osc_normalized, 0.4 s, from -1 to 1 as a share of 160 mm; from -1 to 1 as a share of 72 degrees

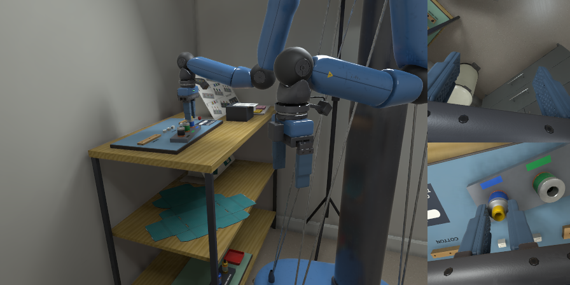R 398 -454 940, 0 0 -100, 61 79 0, 25. L 288 215 939, 0 0 -100, 0 100 0, 94. Base. Camera 578 749 1200, -21 -93 -30, -97 24 -5

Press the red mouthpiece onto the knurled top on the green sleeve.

[-0.004, -0.005, 0.080, 0.000, 0.000, 0.004, 0.47, 0.000, 0.000, 0.000, 0.000, 0.000, 0.000, -1.00, 0.000, 0.000, 0.000]
